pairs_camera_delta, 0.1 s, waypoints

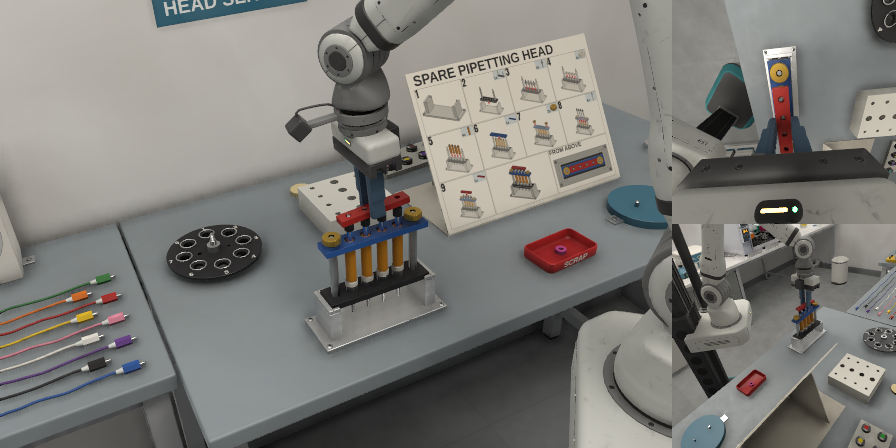R 51 -27 922, 13 82 55, -43 -45 78, 19. Base. Camera 665, -6 -85 -52

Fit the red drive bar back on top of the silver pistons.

position x=+0 y=+1 z=+1 rotation rx=-0.5 ry=-0.7 rz=+0.3 grip=-10 | base forward=+0 left=+0 turn_left=+0.0
